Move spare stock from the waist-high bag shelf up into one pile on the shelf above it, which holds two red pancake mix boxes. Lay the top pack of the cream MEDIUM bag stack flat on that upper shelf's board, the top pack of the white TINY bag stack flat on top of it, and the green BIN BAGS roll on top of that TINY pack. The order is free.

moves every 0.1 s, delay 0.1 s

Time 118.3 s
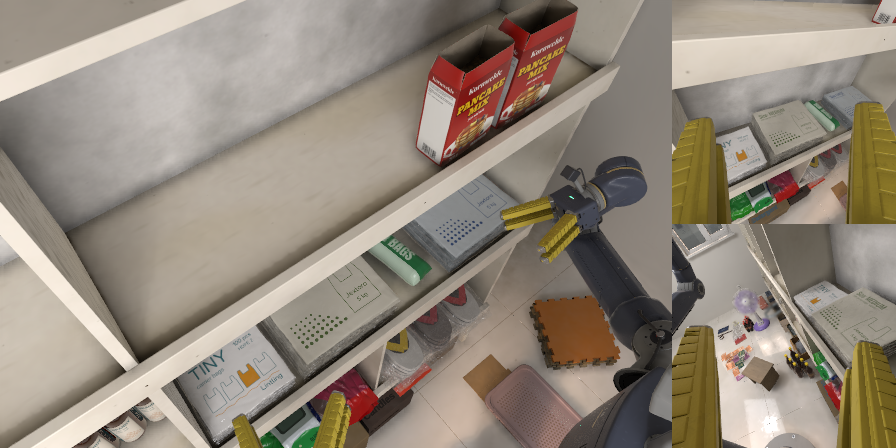C555 R598729395413528460475544586110e663794444 L487691299492530595596477516110e489755216

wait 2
L501501502500501500500
L504502506500502500500e500501500
L507503510500504501500e500501500
L510504512501506501500e500501500
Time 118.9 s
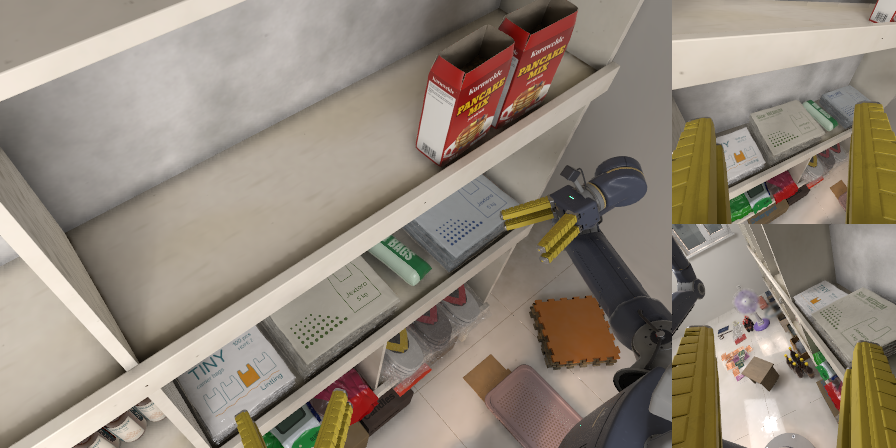C555 R598729395413528460475544586110e663794444 L488692301493530595596477514110e488756216

L512505515501507501500e500502500
L515507518501508501500e500502501
L519508521502510500500e500503501
L522509523502512498500e500504501
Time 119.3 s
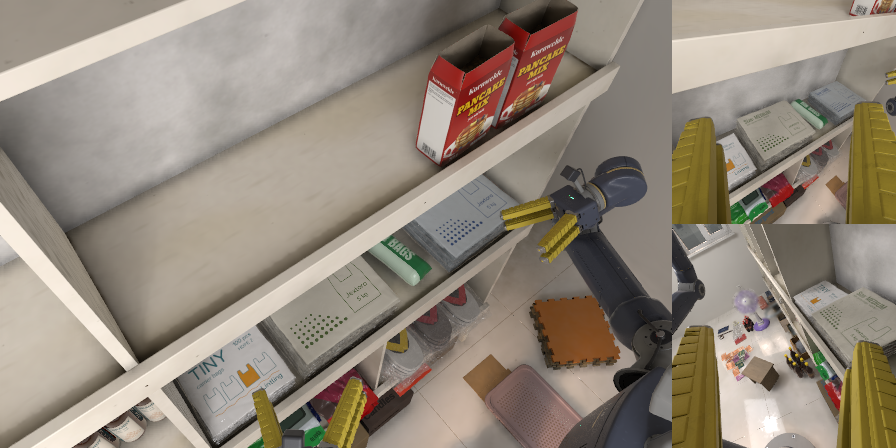C555 R598729395413528460475544586110e663794444 L494695308504529596598478503110e488756216

L524510523503513497500e500504502
L527510524504513496500e500505502
L529511524504514494500e500506501
L530511524505514492500e500506501
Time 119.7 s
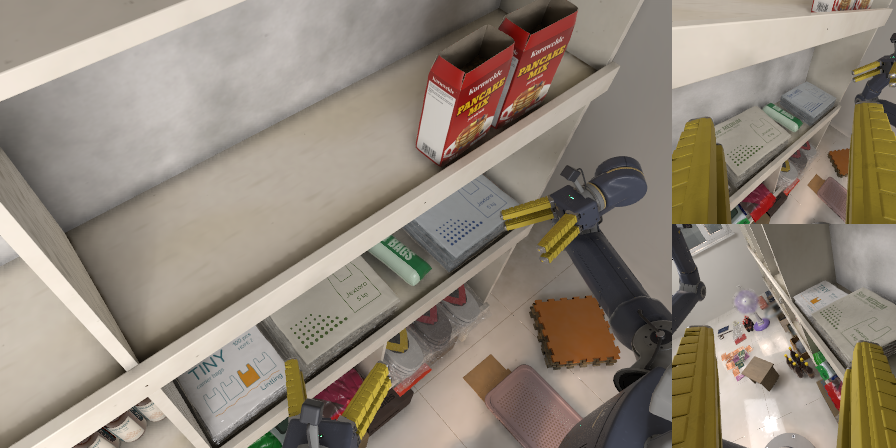C555 R598729395413528460475544586110e663794444 L505699318523524594595474484110e488757217

L531510523505514489500e500507501
L531509522505514486500e500507502
L528508521506513484500e500507501
L525508520506511482500e500508501
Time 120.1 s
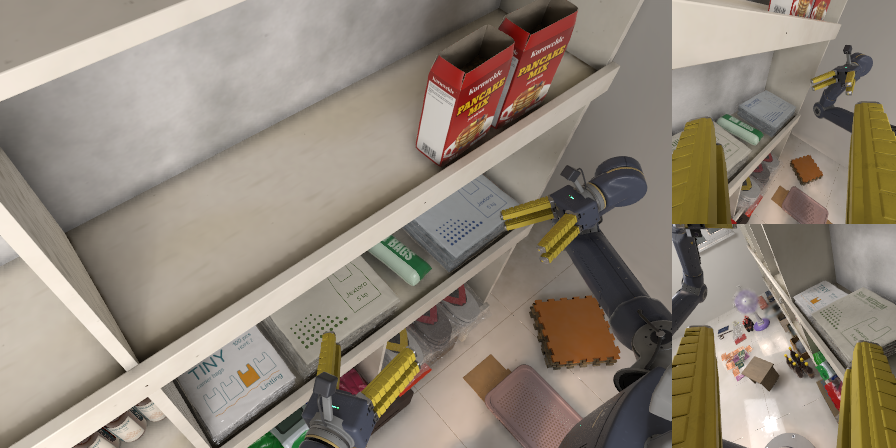C555 R598729395413528460475544586110e663794444 L519703328545512589584460463110e488759217

L520508519504509479500e500509501
L515509519503507476500e500509501
L509509520502504475500e501509500
L503512521501502474500e501508500
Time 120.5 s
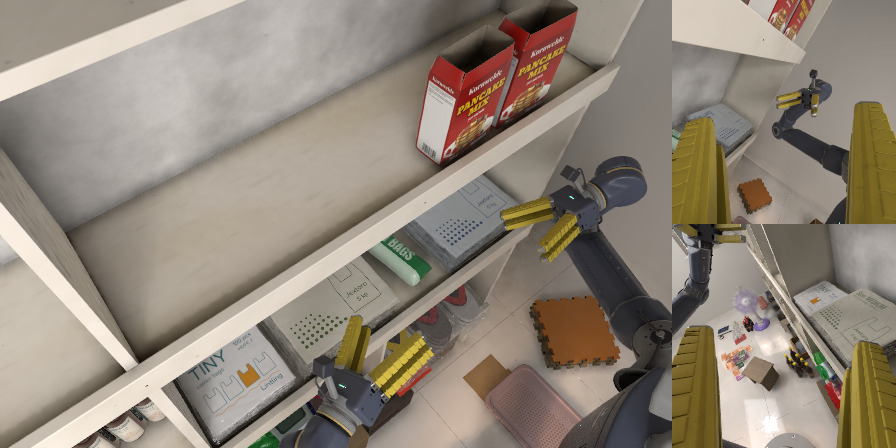C555 R598729395413528460475544586110e663794444 L527707336555491583562438452110e488762218

L497516522499499473500e501508500
L490521523496496472500e501509500
L486527523494494472500e501508499
L483533523492493473500e501507499
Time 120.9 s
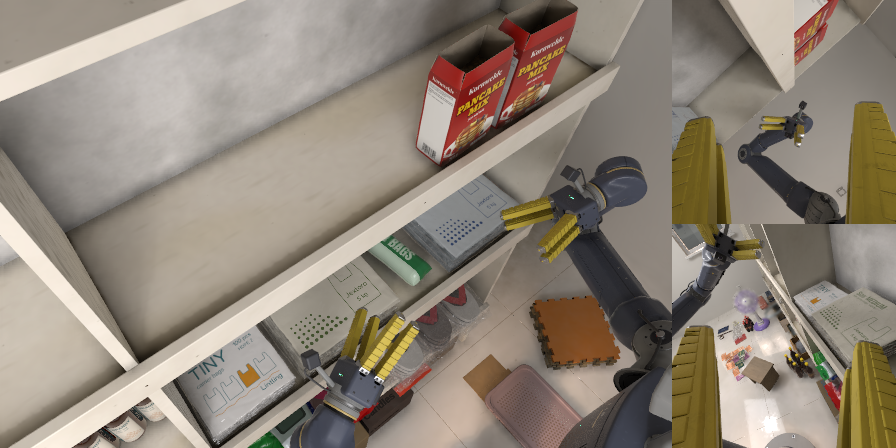C555 R598729395413528460475544586110e663794444 L524714346546473585533416456110e488766218

L480540523490491475500e501507499
L480547521488490477500
L481553518487489478500
L482557515485488480500e501504498
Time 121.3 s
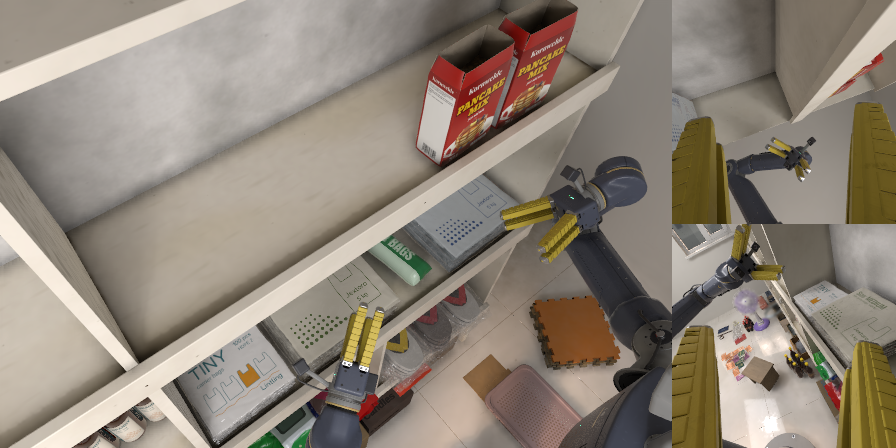C555 R598729395413528460475544586110e663794444 L516733356524475594504404473110e489769218

L485560511484489482500e501504498
L488560507483490484500e501502498
L490559503483491486500e501501498
L493557499483491488500
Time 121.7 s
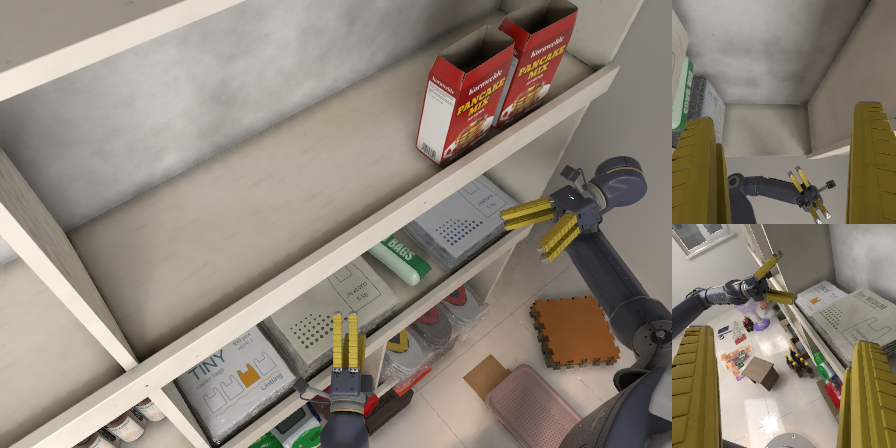C555 R598729395413528460475544586110e663794444 L510759360504494600480402495110e489772218

L496552497485492490500
L499547495486494491500
L500542494487495493500
L500534493489495495500e500501500
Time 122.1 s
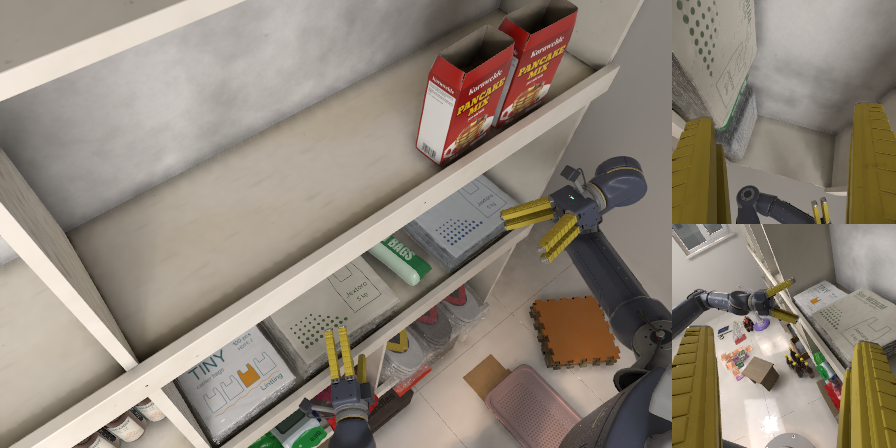C555 R598729395413528460475544586110e663794444 L509781359495516599466407513110e490773217

L501527494491497496500e500502500
L501519496493498497500
L501511498496499498500
L501505499
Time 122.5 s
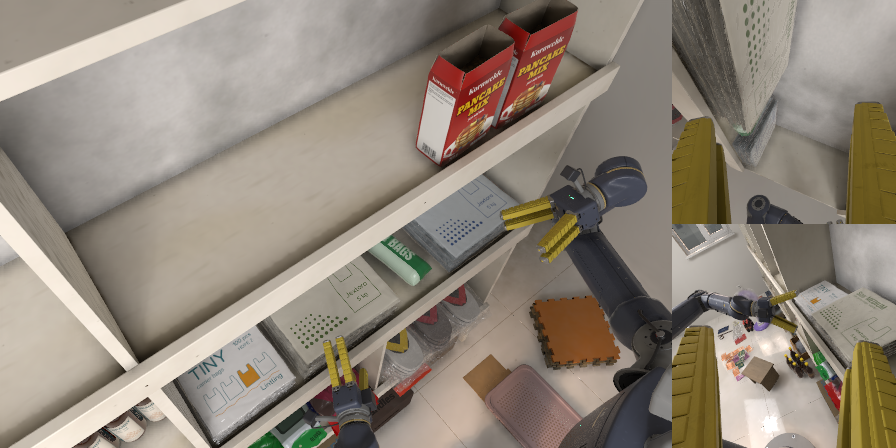C555 R598729395413528460475544586110e663794444 L509791356491527596460411522110e490774217

hold
hold
hold
L501505508493498499500
L502511516486496499500
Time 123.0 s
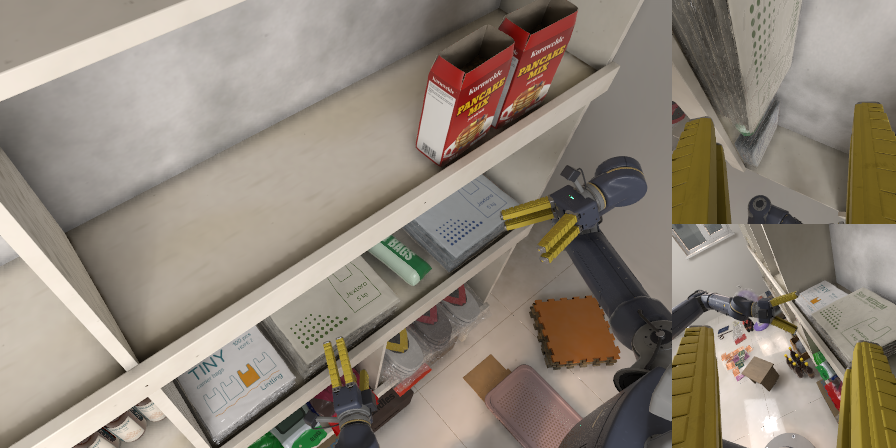C555 R598729395413528460475544586110e663794444 L509792356491528596460411522110e490774217

L503514519483495500500
L503515517482495500500
L503514517482495499500
L503514518482495499500
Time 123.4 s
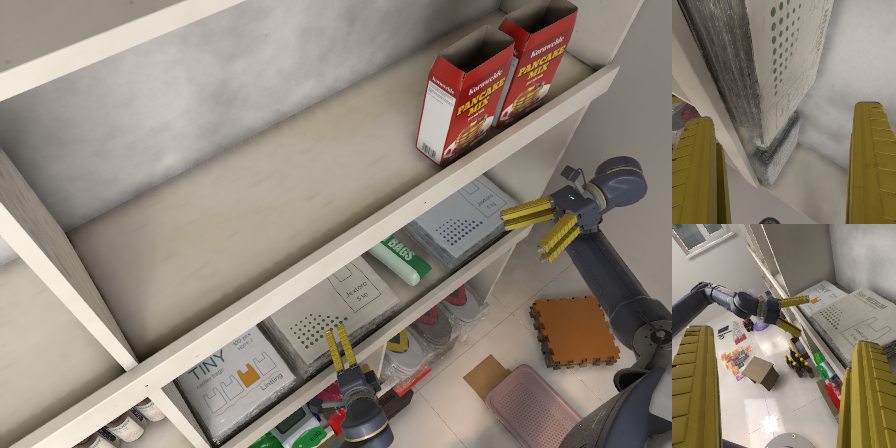C555 R598729395413528460475544586110e663794444 L510798363486548586457418539110e486765233

L503514517482495500500
L503514517482495500500
L503514518482494499500
L503514518482495500500
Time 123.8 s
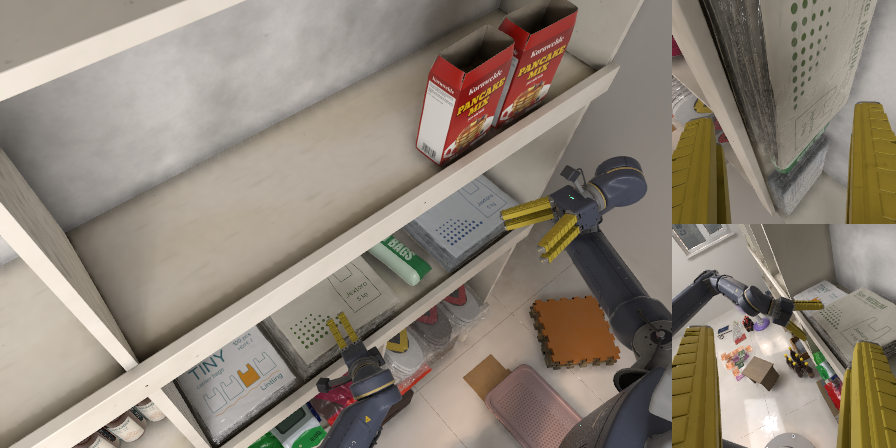C555 R598729395413528460475544586110e663794444 L511804371480569570453431555110e485754253

L504516519483495500500
L504518520483495500500
L504521521482495500500
L504521520484495499500
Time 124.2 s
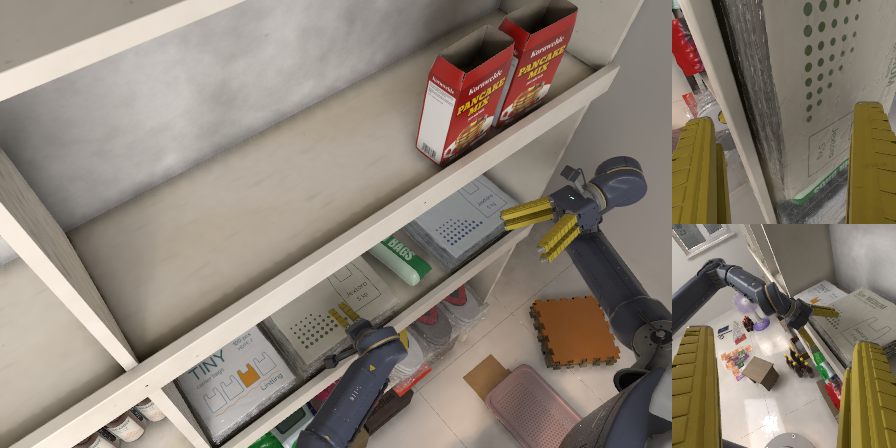C555 R598729395413528460475544586110e663794444 L513811379476584548448447567110e489745275

L503513513490497500500
hold
L500499500500500500500
hold
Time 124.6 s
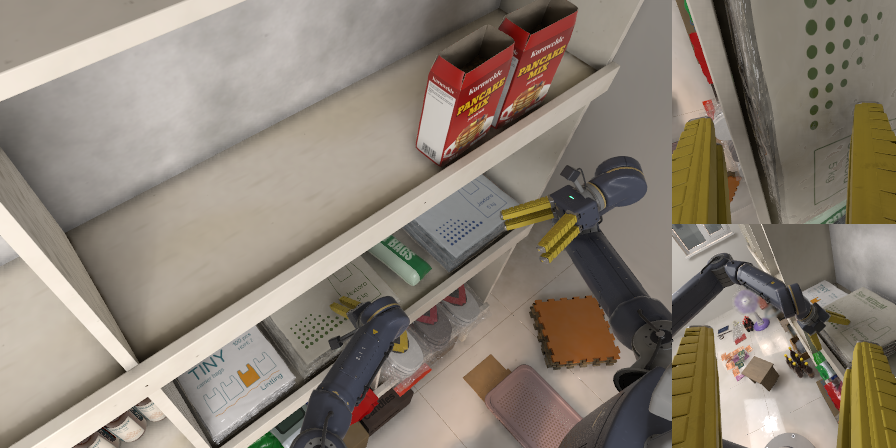C555 R598729395413528460475544586110e663794444 L514817385474591533445458572110e494742289

L500501500
L500503500
L500505500
L500506500
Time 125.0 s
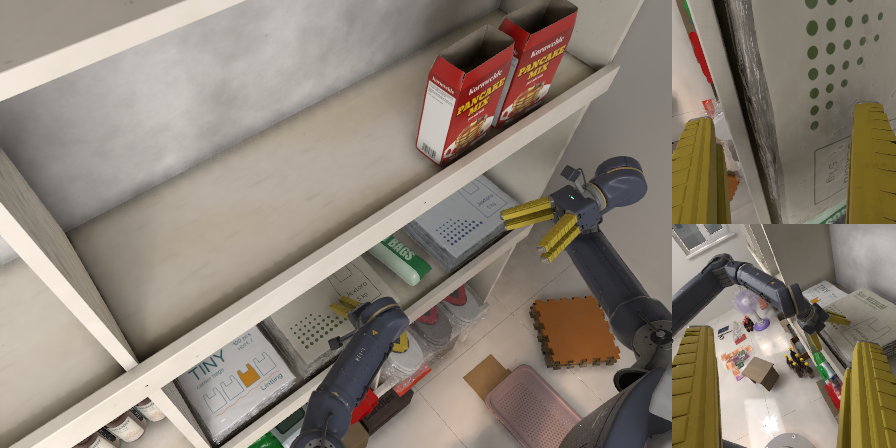C555 R598729395413528460475544586110e663794444 L514817385475591534445458572110e494743289

L500505500
L500505500
L500506500
L500506500
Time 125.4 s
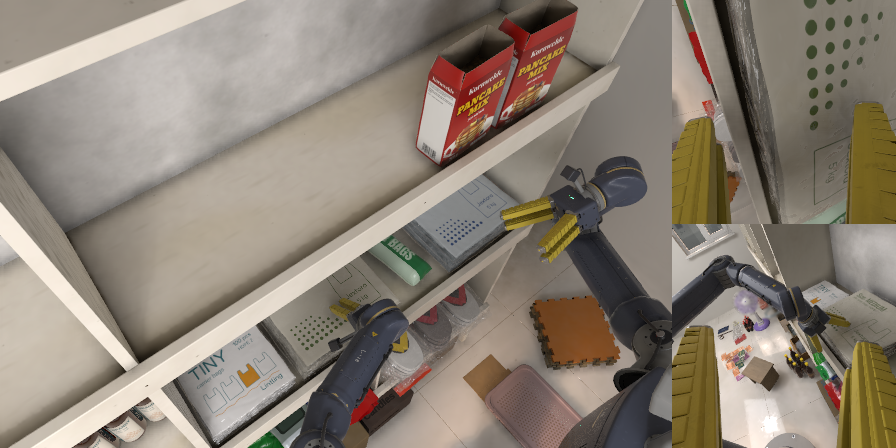C555 R598729395413528460475544586110e663794444 L514820385475591534445458572110e494745289

L500506500
L500506500
L500506500
L500506500
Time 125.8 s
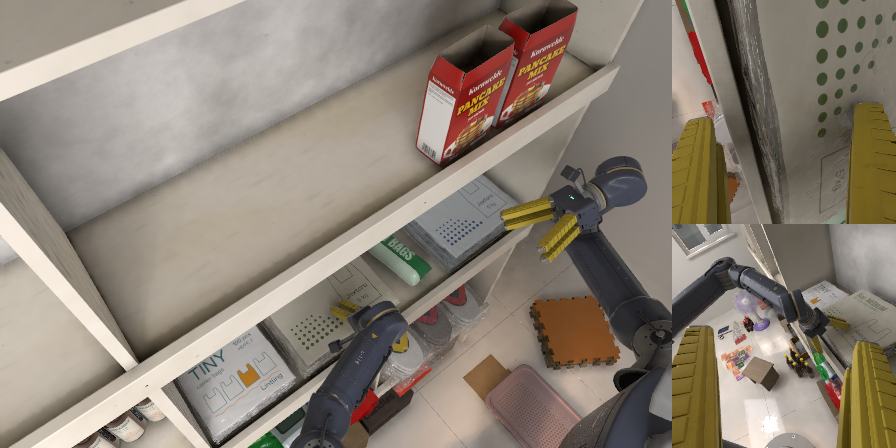C555 R598729395413528460475544586110e663794444 L514822385475591534445458572110e494746290

L500500500
hold
hold
hold
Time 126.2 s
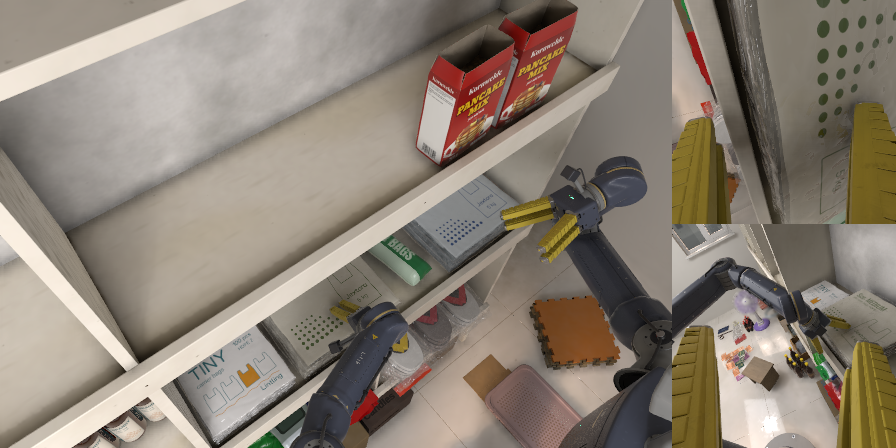C555 R598729395413528460475544586110e663794444 L514822385474590534445457572110e494747290

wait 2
L500502499500500500500
L503506495503500503500
L507510490507500506500
L511512485511500508500
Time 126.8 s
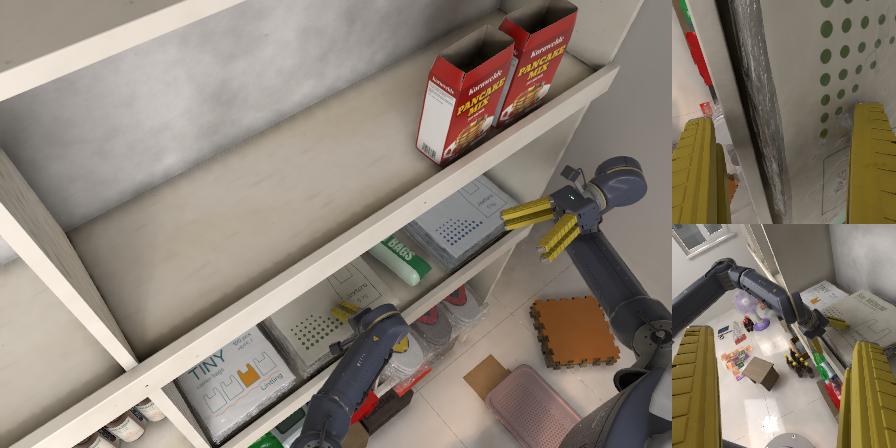C555 R598729395413528460475544586110e663794444 L514823384473589536446455571110e493747289

L514512482513500510500
L516511480514500511500
L516511480514500511500
L514512482514500511500
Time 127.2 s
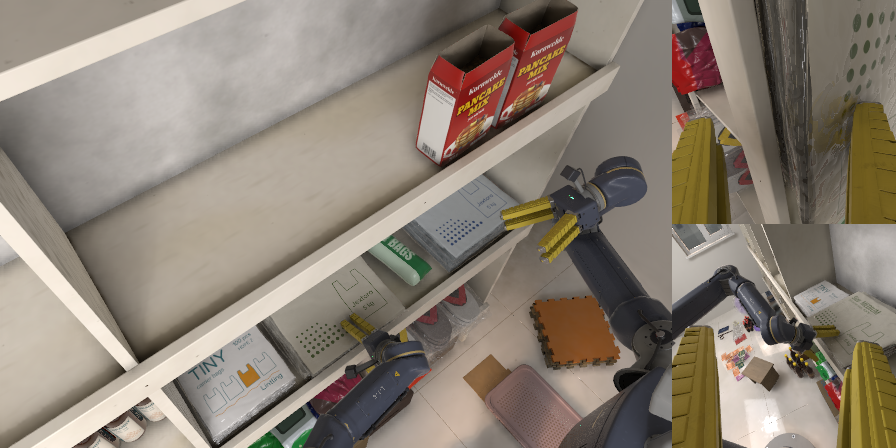C555 R598729395413528460475544586110e663794444 L520827377461576552454435561110e491756283

L512512485514500511480
L506500493515500511500
L500486500515500511460e502520496
L496478505515499511500e502512499
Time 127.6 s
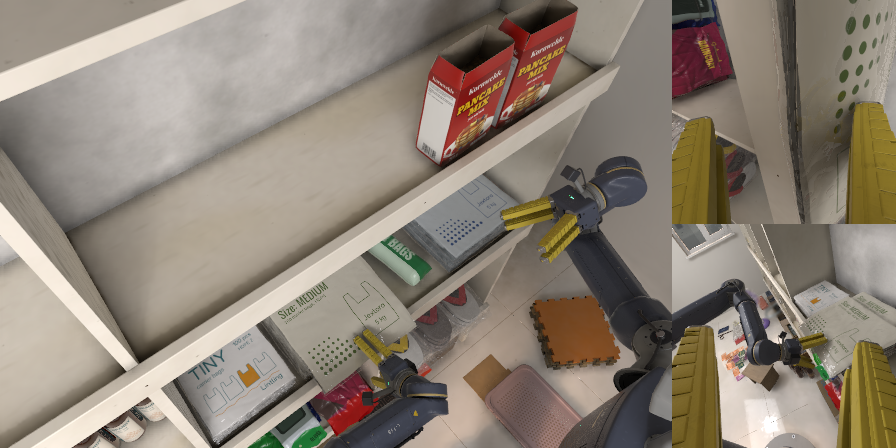C555 R598729395413528460475544586110e663794444 L524830371450556566467417545109e491771279

L495477507515499511460e502512499
L495482507514500511470e502513499
L494486506513500510500
L497492504508500507500
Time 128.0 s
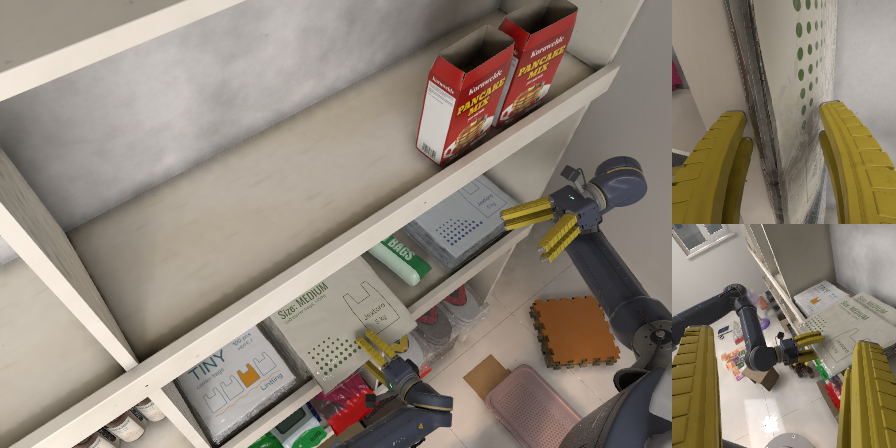C555 R598729395413528460475544586110e663794444 L522821374443532575480405525058e492776279

hold
hold
hold
L499500500
hold
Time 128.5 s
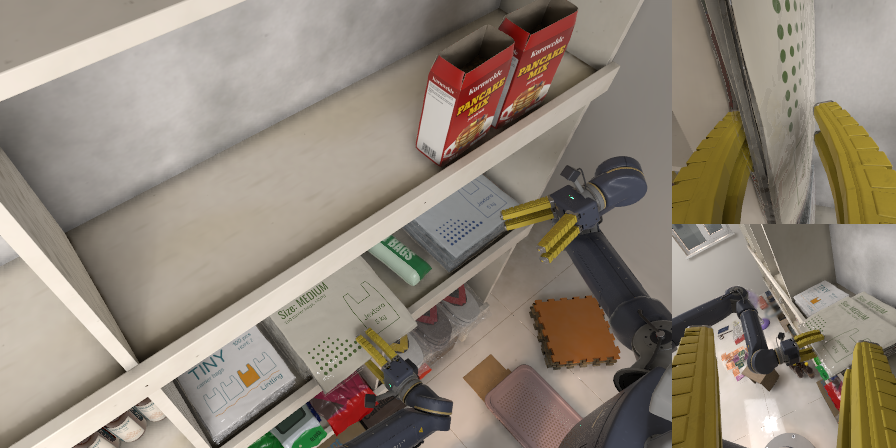C555 R598729395413528460475544586110e663794444 L522819375441523577486403519056e492778279

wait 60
L500500500500500500460
L500500500500500500460
L500500500500500500460
hold
hold
L500500500500500500460
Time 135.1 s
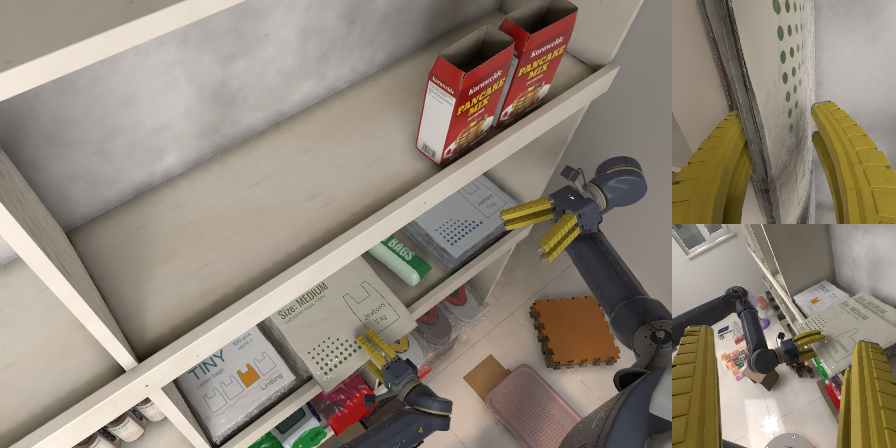C555 R598729395413528460475544586110e663794444 L522819375441523577486403518047e492778279

L500500500500500500460
hold
hold
hold
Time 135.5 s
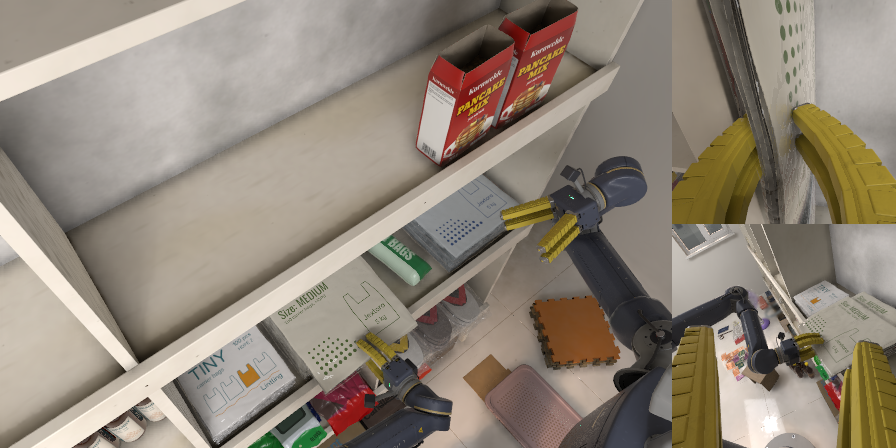C555 R598729395413528460475544586110e663794444 L521819375441523577486403518015e492778279

hold
hold
L501496500
L501482499501500501500
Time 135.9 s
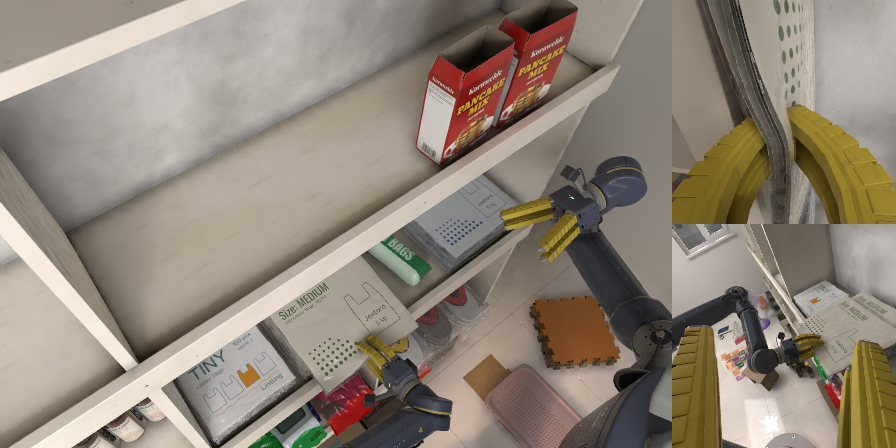C555 R598729395413528460475544586110e663794444 L522819375441523577486403518000e492778279

L501466498502500501500e496484498
L501459498502500501500e495478499
L502457498502500502500e496477499
L502454498502500502500e496476499
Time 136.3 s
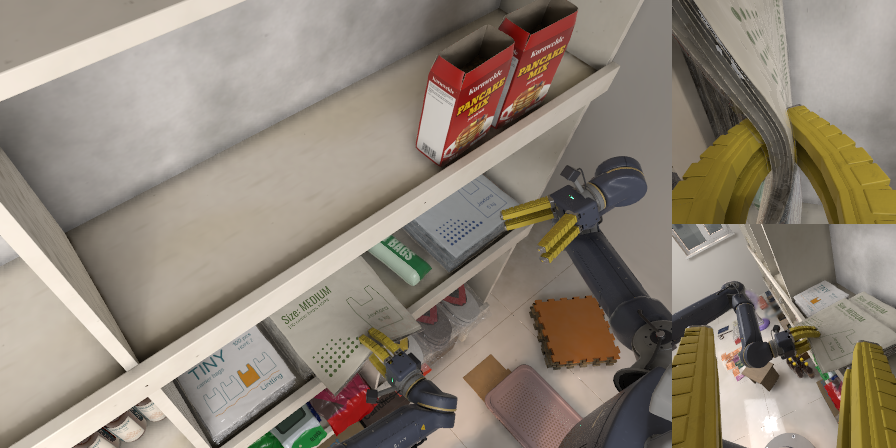C555 R598729395413528460475544586110e663794444 L522805374441520578488402516000e491772278

L501451498e496473498
L501448498e497469498
L501447498e498465498
L501445497501500501500e499462497
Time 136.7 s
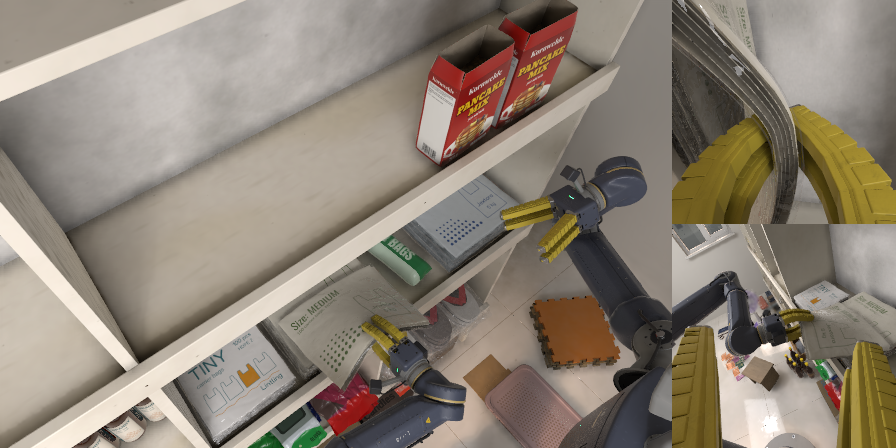C555 R598729395413528460475544586110e663794444 L523784373441519578489402515000e489760277

L500446496e500460495
L500446495e501458492
L499447492e502456487
L497447488500500499500
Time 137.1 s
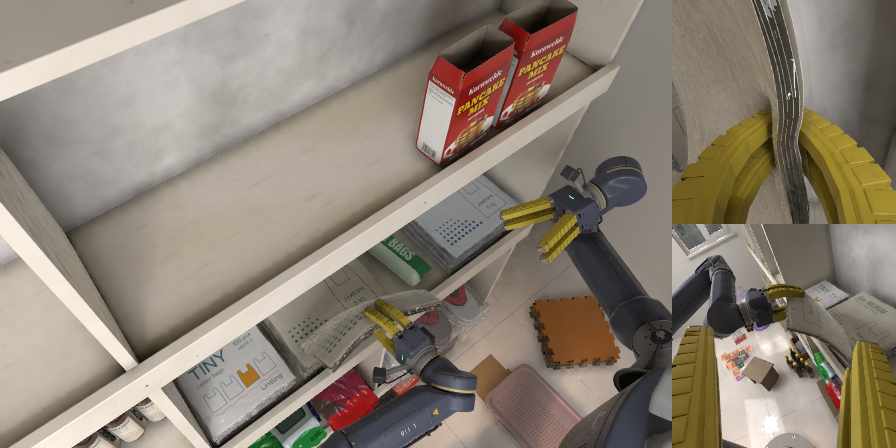C555 R598729395413528460475544586110e663794444 L523763372441518578489402515000e489743275

L496448486
L497449484499500499500
L498449483
L501449481
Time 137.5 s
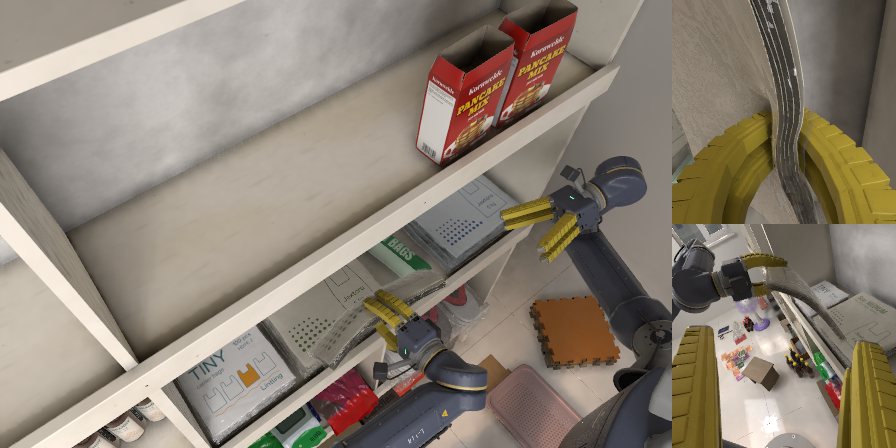C555 R598729395413528460475544586110e663794444 L521738365441520578487402516000e490725265

L503449481500499500500
L505449481
L507449481500500500500
L507450483
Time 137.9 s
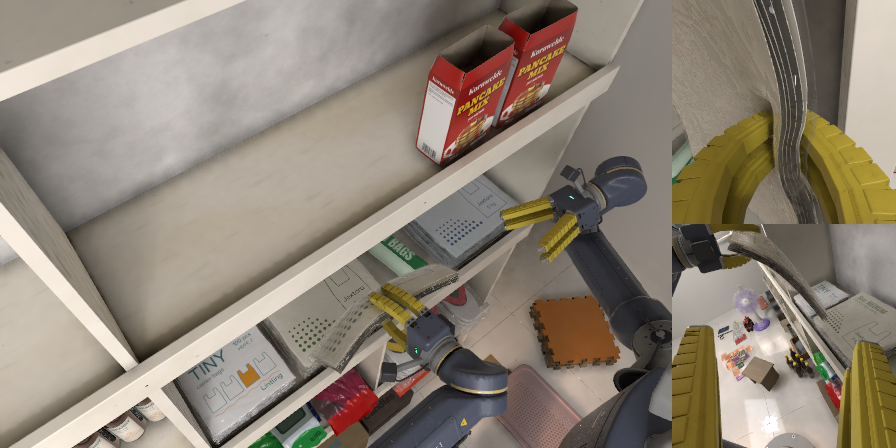C555 R598729395413528460475544586110e663794444 L523717357441521578487402517000e494709253

L506449485
L506448488
L505447490
L504447493
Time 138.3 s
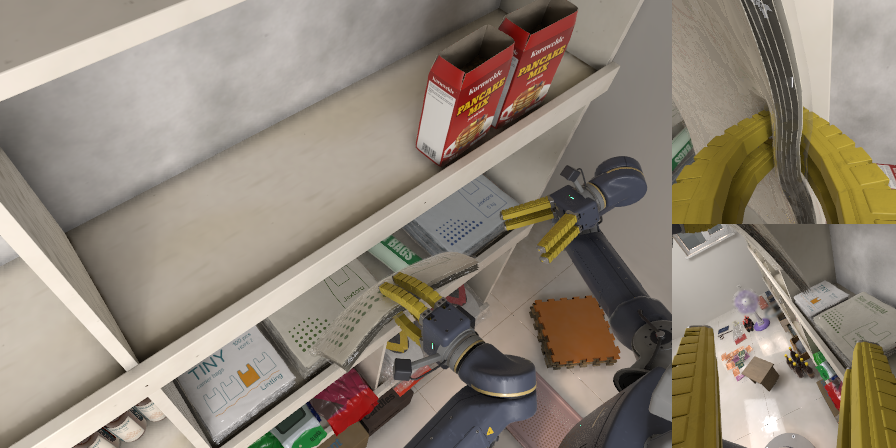C555 R598729395413528460475544586110e663794444 L525695350441522578487402517000e500697244

L503447494501500501500
L503446495
L504446496
L503446497
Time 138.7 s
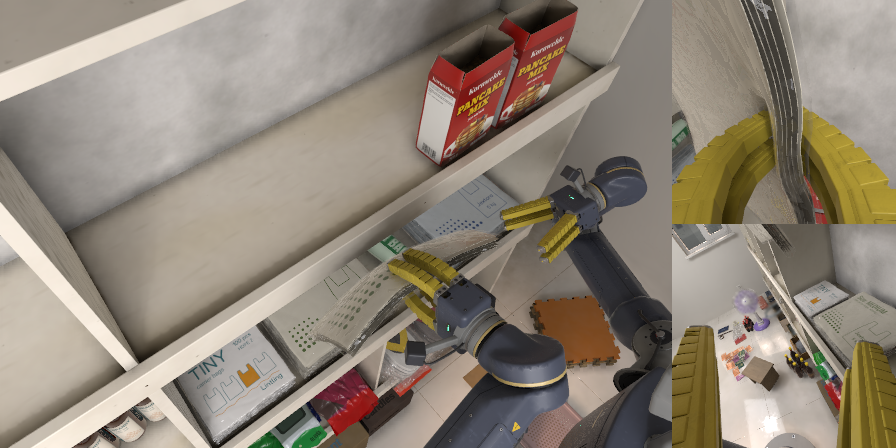C555 R598729395413528460475544586110e663794444 L527672348441522578487402517000e507687241

L502445497
L501446498502500502500
L500447501503500503500
L496447505505500504500
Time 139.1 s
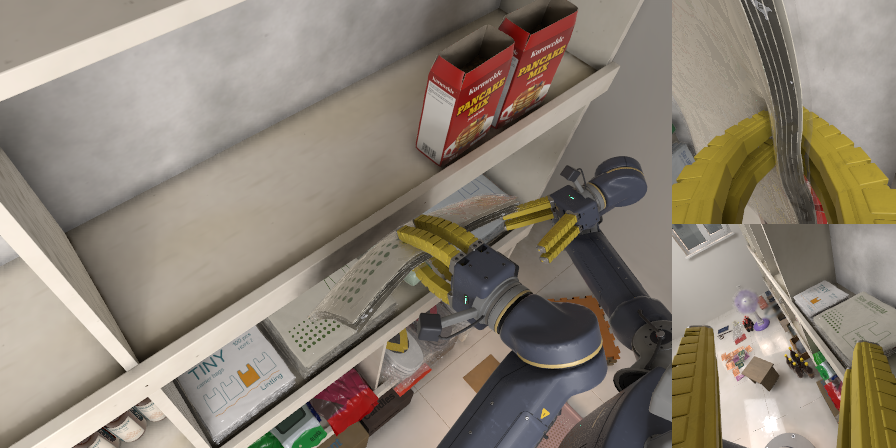C555 R598729395413528460475544586110e663794444 L527651347441521578487402517000e514679242

L493448509507500505500e507493520
L490454513509499506500e503498523
L486462518510499507500
L482473523510500508500
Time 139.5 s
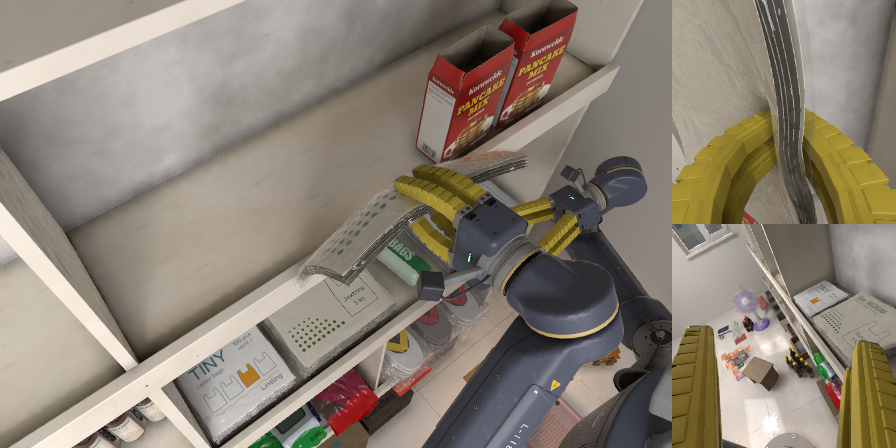C555 R598729395413528460475544586110e663794444 L524628352440510579493401508000e518675250

L478484527511500509500
L475494532512500509500
L474500534512500509500
L473502535511500509500
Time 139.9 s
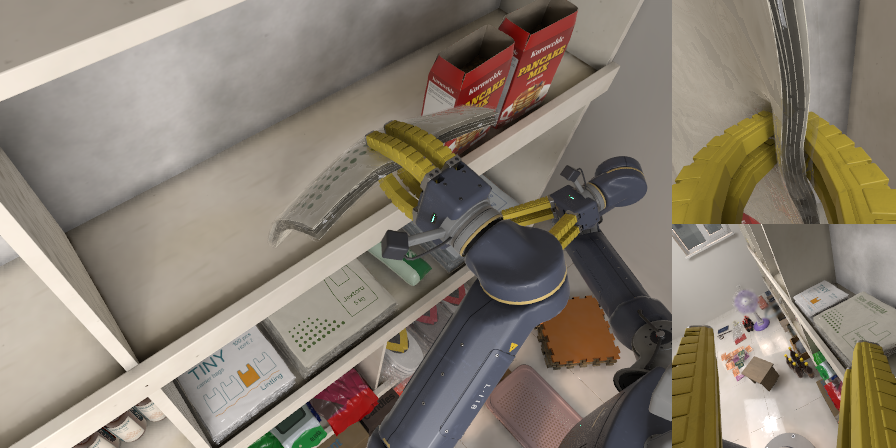C555 R598729395413528460475544586110e663794444 L514622365439492579504400493000e514680261

L476502531510500509500
L486501518507500506500
hold
hold
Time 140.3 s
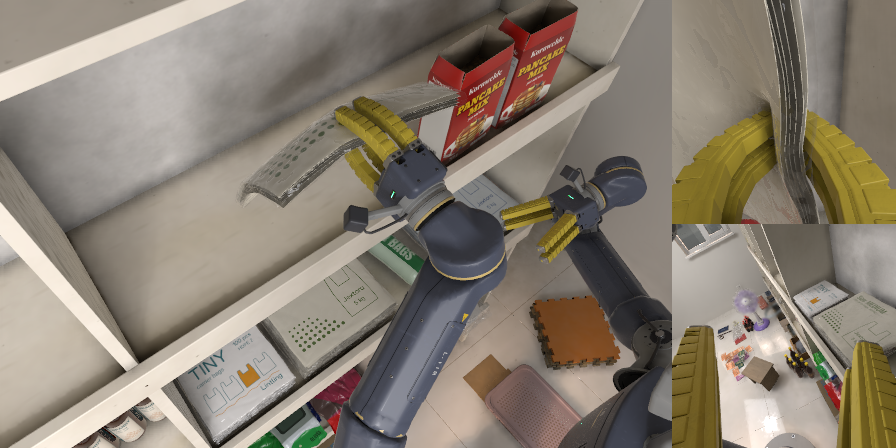C555 R597729395413528460475544586110e663794444 L506623376441478577514402483000e509689270

hold
hold
hold
hold
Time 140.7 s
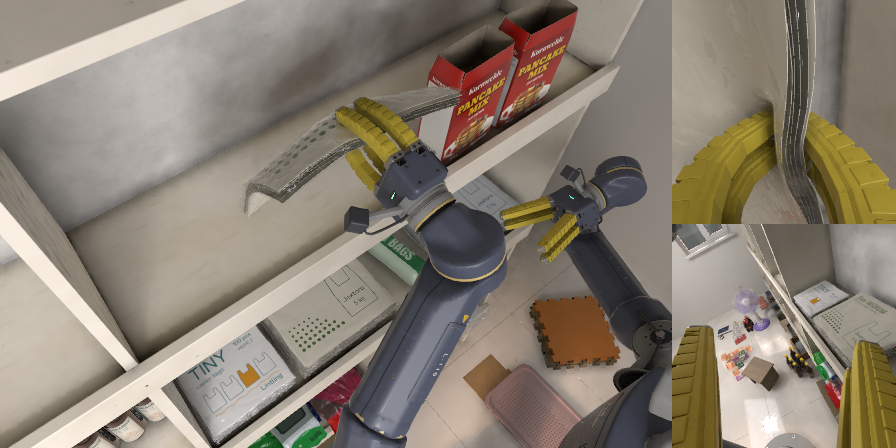C555 R598729395413528460475544586110e663794444 L506623375441478577514402483000e508690270

hold
hold
L500499500
hold
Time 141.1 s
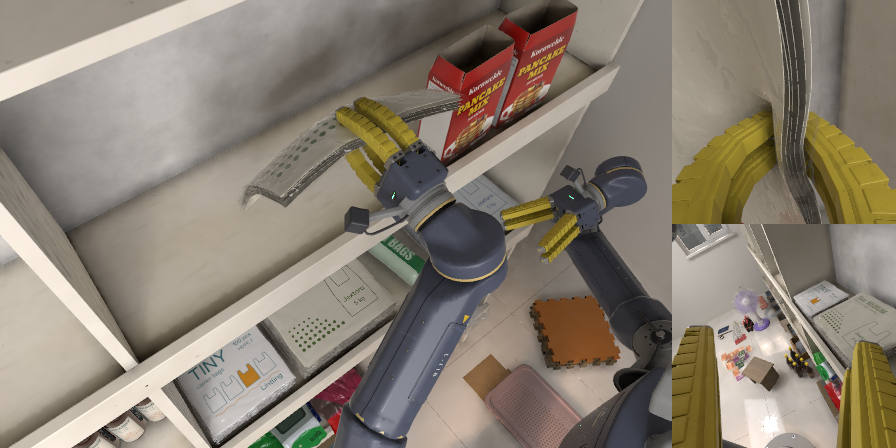C555 R598729395413528460475544586110e663794444 L506623375441478577514402483000e508690270

hold
hold
hold
hold
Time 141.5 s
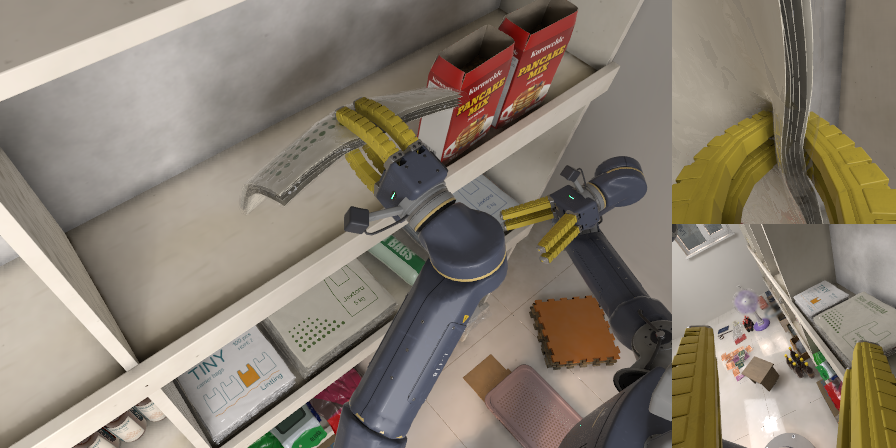C555 R598729395413528460475544586110e663794444 L506623375441478577514402483000e508690270

hold
hold
hold
hold
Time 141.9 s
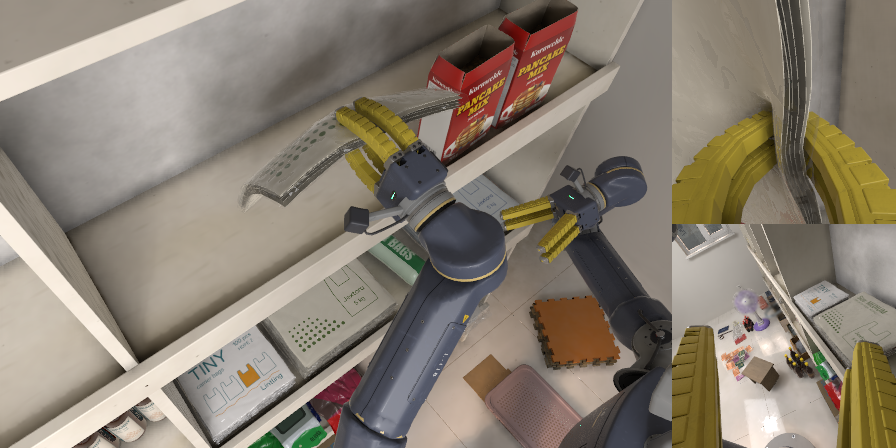C555 R598729395413528460475544586110e663794444 L506623375441478577514402483000e508690270

hold
hold
hold
hold
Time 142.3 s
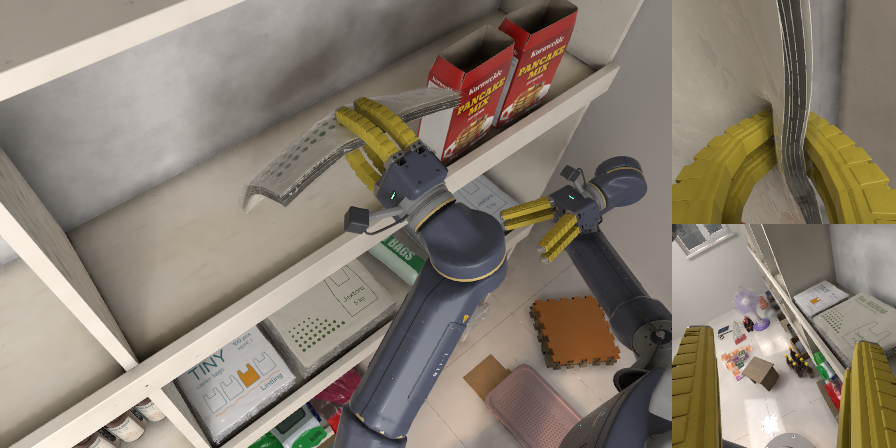C555 R598729395413528460475544586110e663794444 L506623375441478577514402483000e508690270

hold
hold
hold
hold
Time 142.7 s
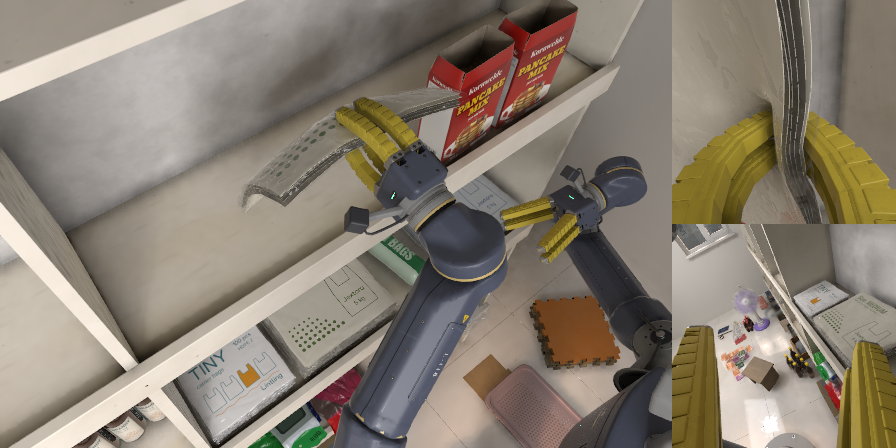C555 R598729395413528460475544586110e663794444 L506623375441478577514402483000e508690270

hold
hold
hold
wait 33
L488502516
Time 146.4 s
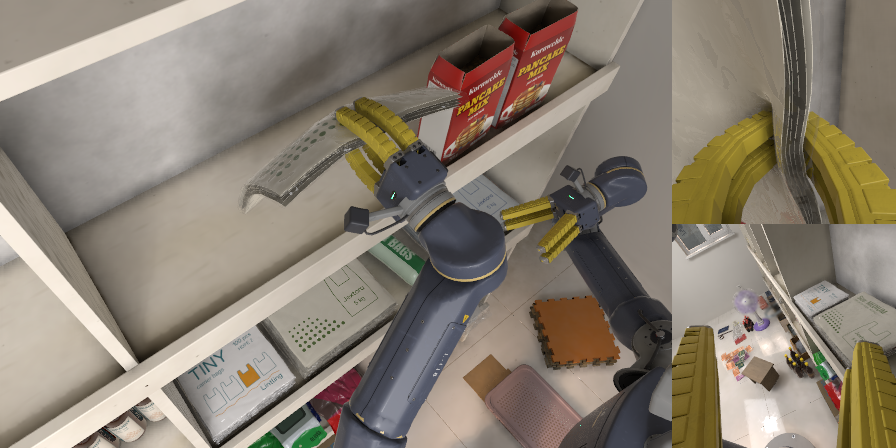C555 R598729395413528460475544586110e663794444 L506623375441478577514402483000e508690270

L476505532
L470508540
L471507537
L472506536
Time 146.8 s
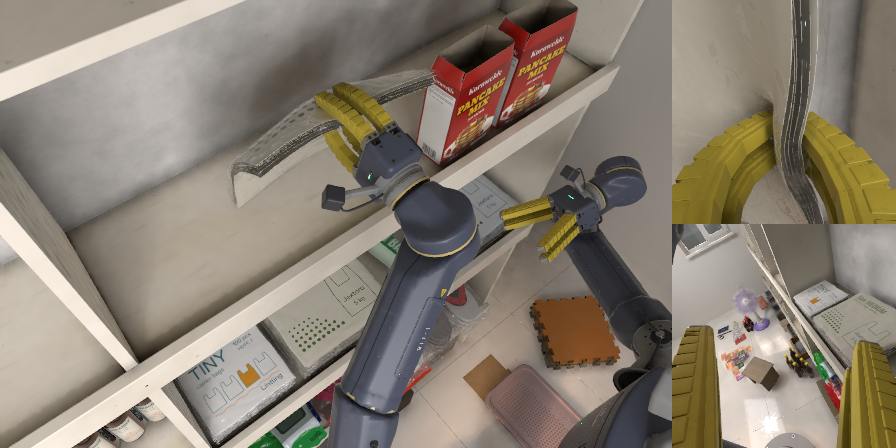C555 R597730395413528460475544586110e663794444 L498625386441479578513402483000e509692278

L473509536
L476514531e504509521
L481517525
L485521520501500500500
